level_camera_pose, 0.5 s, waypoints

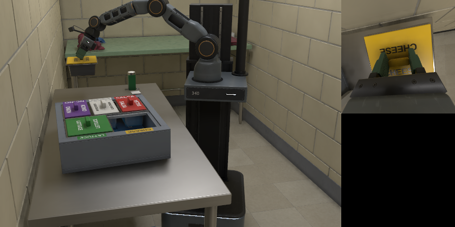R -479 407 2021, -53 84 -11, -21 0 98, 48. Base. Camera 639, 0 34 94, 100 1 0
R380602755447584489479500598048 B500500500

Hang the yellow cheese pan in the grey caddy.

R401591713447584487477500597038
